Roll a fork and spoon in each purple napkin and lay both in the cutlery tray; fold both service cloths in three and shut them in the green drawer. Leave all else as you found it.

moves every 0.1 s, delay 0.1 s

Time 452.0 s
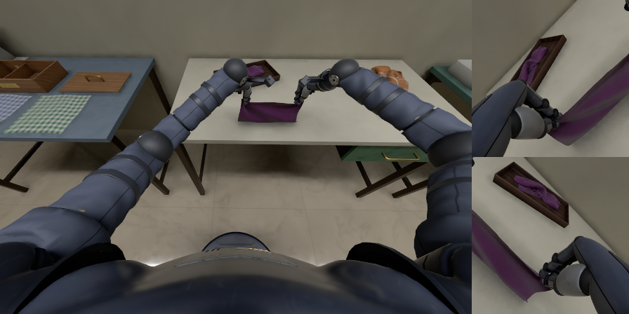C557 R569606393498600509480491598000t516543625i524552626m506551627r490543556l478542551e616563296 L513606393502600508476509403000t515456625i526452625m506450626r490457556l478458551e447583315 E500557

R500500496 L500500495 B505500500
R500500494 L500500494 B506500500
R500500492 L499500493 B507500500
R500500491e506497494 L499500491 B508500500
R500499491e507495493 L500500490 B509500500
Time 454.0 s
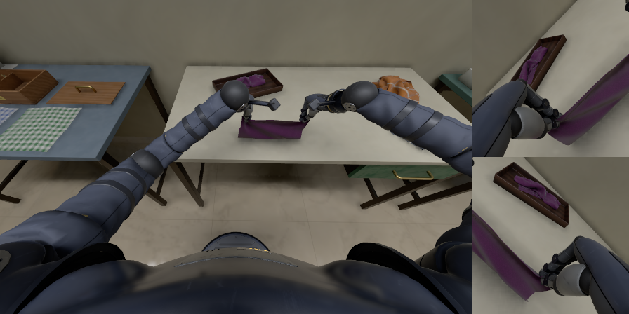C557 R569607366498600509480491598000t517543625i524551626m508551627r490543556l478542551e630561277 L512607366502600508476509403000t515456625i526452625m506450626r490457556l478458551e438594308 E500557

R500500483t500515495i497490497m498491495 L500500484 B516500499
R500500484t499513495 L500500485 B516500499
R500500485 L499500484 B516500500
R500500485 L499500485 B515500500
R500499485 L499499486 B514500500
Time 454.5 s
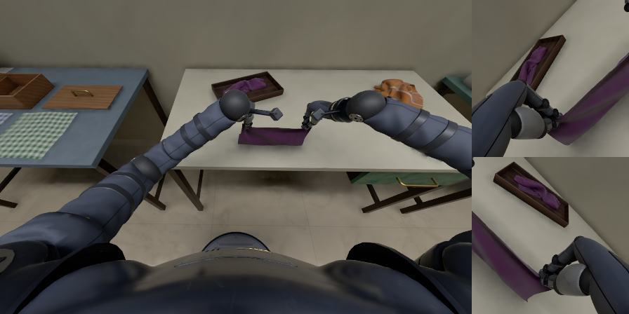C557 R569607357498600509480491598000t517543625i525551626m507551627r490543556l478542551e633559271 L512607357502600508476509403000t515456625i526452625m506450626r490457556l478458551e437598306 E500557

R501499486 L500499486 B513500500
R500500487 L500500486 B512500500
R500500488t500516494 L500500488 B512500500
R500500489t500514495 L500500489 B511500500
R500500490 L500500490 B510500500
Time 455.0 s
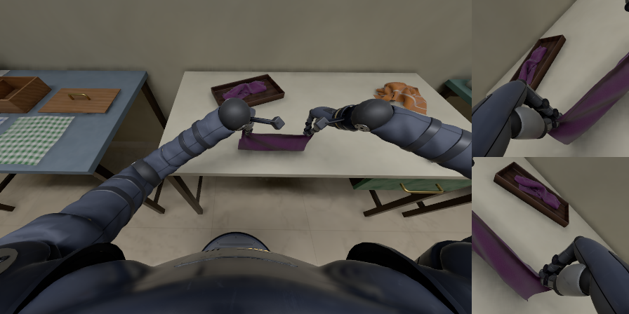C557 R569606349498600509480491598000t516543625i524550626m507550627r490543556l478542551e635558266 L512606350502600508476509403000t515456625i526452625m506450626r490457556l478458551e437600304 E500557

R500500491 L500500491 B509500500
R500499492 L499499491 B508500500
R500500493 L499500493 B507500500
R500500494 L500500494 B506500500
R500500495 L500500495 B504500500
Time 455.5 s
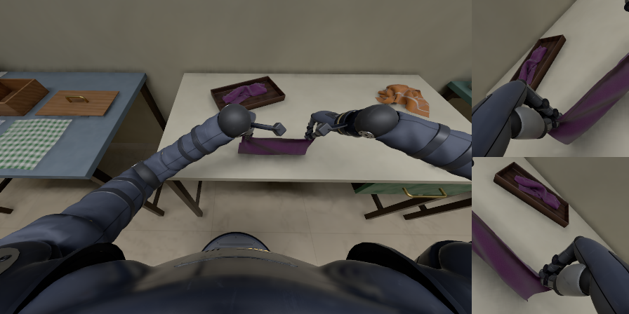C557 R569606344498600509480491598000t516543625i524550626m507550627r490543556l478542551e636557263 L512607345502600508476509403000t515456625i526452625m506450626r490457556l478458551e437601303 E500557

R500500496 B503500500
L499499498
hold
L500500499
hold
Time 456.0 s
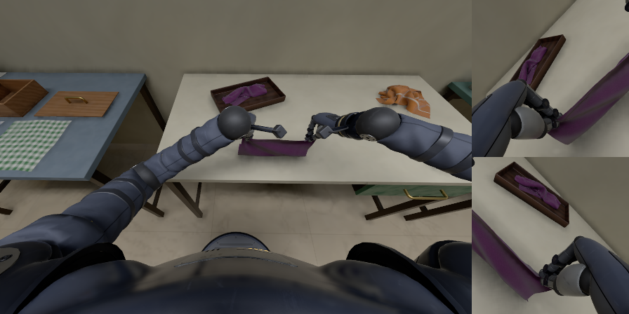C557 R569607343498600509480491598000t516543625i524550626m507550627r490543556l478542551e636557262 L512606344502600508476509403000t515456625i526452625m506450626r490457556l478458551e437601302 E500557

L500500500
hold
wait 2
R500501512497500499500 L500501512497500501500e499490508
R500502524493500498500 L500502524493500502500e498480516
R499504529491500498500 L499504528491500502500e498477518
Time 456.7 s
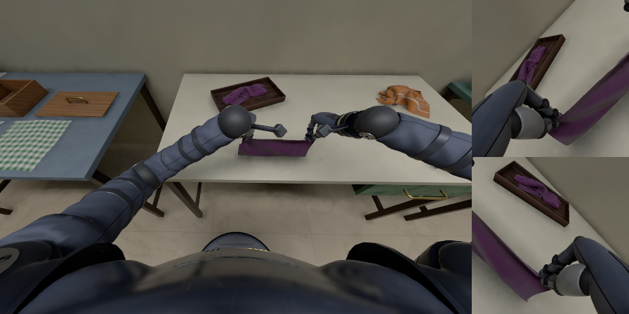C557 R569607345499600507480493598000t516543625i524550626m507550627r490543556l478542551e636557265 L512607346502600507476507403000t515456625i526452625m506450626r490457556l478458551e437600304 E500557

R499505527492500498500 L499505527492500502500e498477516
R499505523493500498500 L499505524492500502500e499477515
R500505520493500498500 L499506521492500502500e501479513
R500508519492500498500 L500508520492500502500e505486509
R499511519492500498500 L500511520492500502500e509491506
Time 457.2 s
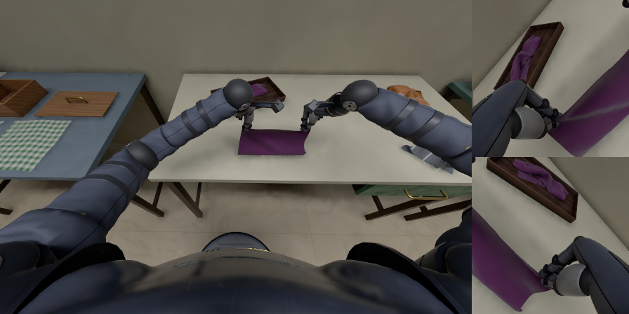C557 R569609358502600491480509597000t517543625i525551626m507551627r490543556l478542551e628561280 L512609359497600490476490403000t515456625i526452625m506450626r490457556l478458551e437587313 E500557

R499515519492500498500t500516495m498491495 L500515519492500502500
R500516517492500498500 L500517517493500501500
R500517513492500498500 L499517514493500501500
R500518510493500499500t501519493i496489496m499488494 L499518511492500502500
R500518508493500498500t500517494i497490496m499489495 L500518508493500502500
